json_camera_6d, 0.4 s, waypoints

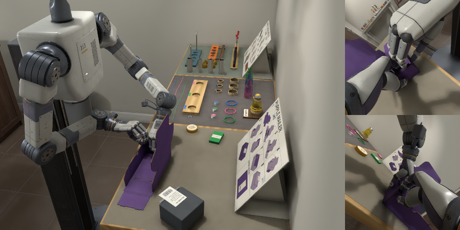R -131 117 1469, 59 80 13, 77 -52 -37, 16, tips 15 32 125, 20 66 126, 4 59 126, -13 58 121, -29 54 106. L -73 150 1483, 5 85 53, 38 -51 77, 4, tips 16 -40 123, 21 -59 125, 4 -58 123, -12 -58 121, -27 -61 109. Base. Camera 1765, -3 -85 -53
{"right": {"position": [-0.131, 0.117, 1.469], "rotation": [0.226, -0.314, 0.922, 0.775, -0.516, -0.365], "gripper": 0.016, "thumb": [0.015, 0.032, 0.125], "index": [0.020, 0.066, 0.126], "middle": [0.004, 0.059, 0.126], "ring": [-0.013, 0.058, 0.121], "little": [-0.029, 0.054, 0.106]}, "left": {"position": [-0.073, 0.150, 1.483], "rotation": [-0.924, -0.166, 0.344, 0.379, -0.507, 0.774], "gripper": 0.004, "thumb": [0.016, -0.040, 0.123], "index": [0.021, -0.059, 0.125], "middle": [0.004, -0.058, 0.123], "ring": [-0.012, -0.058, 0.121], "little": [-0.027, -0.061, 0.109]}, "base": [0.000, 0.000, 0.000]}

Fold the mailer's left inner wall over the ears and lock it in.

{"right": {"position": [-0.126, 0.128, 1.471], "rotation": [0.218, -0.243, 0.945, 0.798, -0.513, -0.316], "gripper": 0.012, "thumb": [0.015, 0.034, 0.124], "index": [0.021, 0.064, 0.126], "middle": [0.004, 0.058, 0.125], "ring": [-0.013, 0.059, 0.122], "little": [-0.028, 0.057, 0.107]}, "left": {"position": [-0.075, 0.152, 1.484], "rotation": [-0.923, -0.173, 0.342, 0.382, -0.505, 0.774], "gripper": 0.000, "thumb": [0.016, -0.053, 0.118], "index": [0.021, -0.047, 0.121], "middle": [0.004, -0.050, 0.120], "ring": [-0.012, -0.058, 0.121], "little": [-0.027, -0.060, 0.109]}, "base": [0.000, 0.000, 0.000]}
